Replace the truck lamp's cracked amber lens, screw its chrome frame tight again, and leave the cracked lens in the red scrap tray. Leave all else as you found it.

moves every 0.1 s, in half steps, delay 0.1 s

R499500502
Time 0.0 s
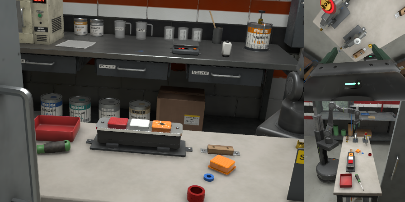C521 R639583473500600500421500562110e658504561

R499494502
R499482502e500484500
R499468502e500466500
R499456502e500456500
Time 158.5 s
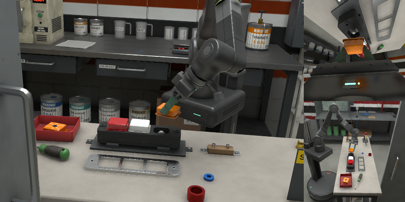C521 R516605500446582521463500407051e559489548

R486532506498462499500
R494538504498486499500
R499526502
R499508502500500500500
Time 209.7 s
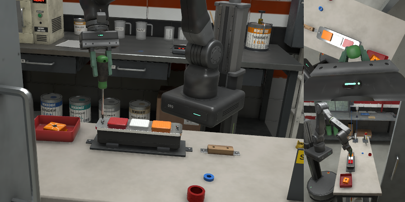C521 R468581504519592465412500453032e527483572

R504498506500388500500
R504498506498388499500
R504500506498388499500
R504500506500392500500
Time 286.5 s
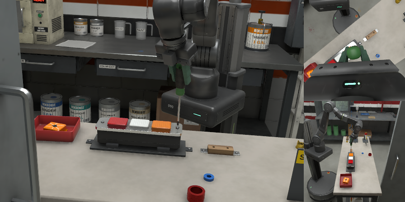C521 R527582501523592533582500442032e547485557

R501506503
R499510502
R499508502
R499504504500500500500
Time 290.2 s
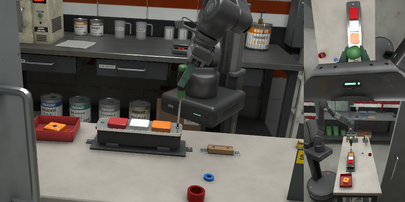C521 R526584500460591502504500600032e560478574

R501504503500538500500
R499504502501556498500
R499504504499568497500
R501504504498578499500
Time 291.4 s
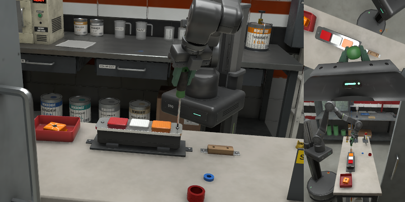C521 R527584501486591538593500536032e555485556

R501496504498506499500
R501490504498502499500
R499486502498482499500
R499484502500458500500
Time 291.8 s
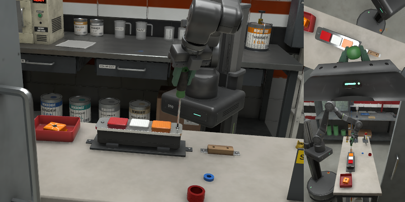C521 R527584501486592538594500535032e555485557

R499494502500432500500
R497498501500414500500
R497498501500400500500
R500498500500392500500
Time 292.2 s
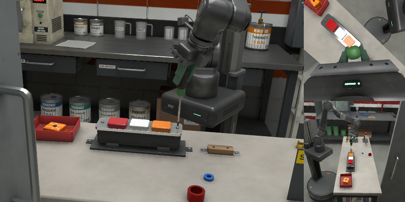C521 R526582501470592527567500574032e558482563

R500498500500390500500
R500498500501388498500
R500498500501388498500
R500498500500390500500
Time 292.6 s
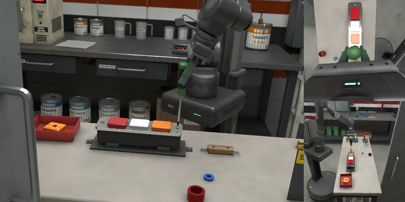C521 R526582500460592496490500599032e560477578

R500498500500400500500
R500498500500410500500
R502500501500416500500
R502500501500420500500
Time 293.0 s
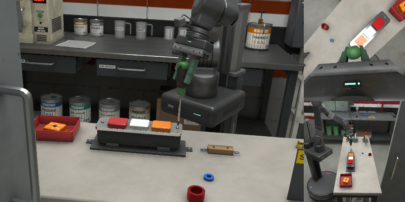C521 R526582500474592470424500565032e558475590

R502498501500424500500
R502498501500424500500
R502500501502424501500
R502500501502424501500
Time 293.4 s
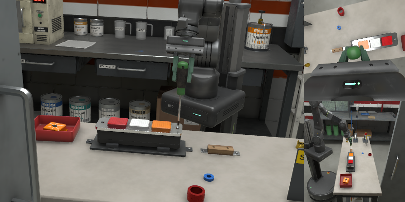C521 R527582500496591460401500512032e556474594

R502498501500420500500
R501498503500412500500
R501500503500404500500
R501500503500394500500
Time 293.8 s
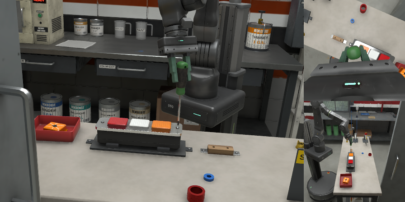C521 R527582500519592465412500453032e553475588

R501500503499388502500
R501500503498388499500
R501500504500392500500
R501500504500406500500
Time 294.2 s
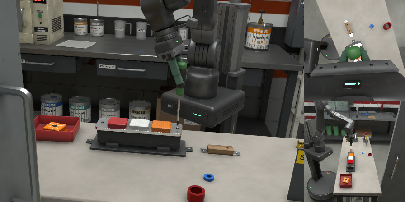C521 R528582500539592490475500403032e547479574

R501498504500426500500
R501500504498446499500
R501502504498464499500
R501504504500484500500
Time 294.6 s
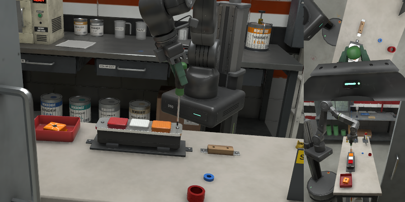C521 R527582501538592513532500405032e545482564

R501506503
R499508502
R499508502
hold
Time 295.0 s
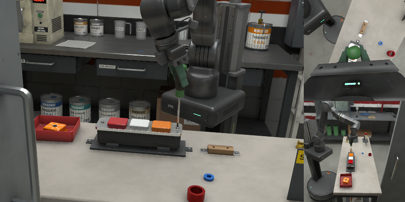C521 R527584501537592516539500408032e545483562

R501506503
hold
hold
R501506503499514502500
R501504503499530502500
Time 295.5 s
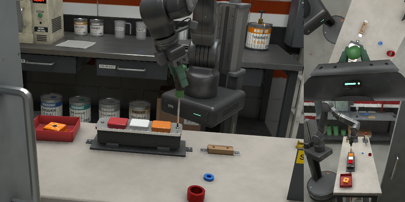C521 R527584501537591515538500407032e544483562

R502504501500544500500
R500504500502554501500
R500504500502552501500
R500504500500542500500
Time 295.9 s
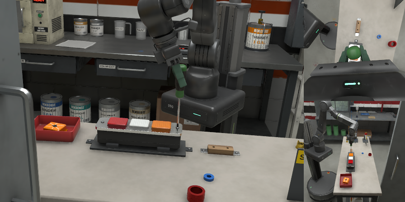C521 R527584501540592503509499400032e545481566

R500504500502526501500
R500504500502514501500
hold
hold
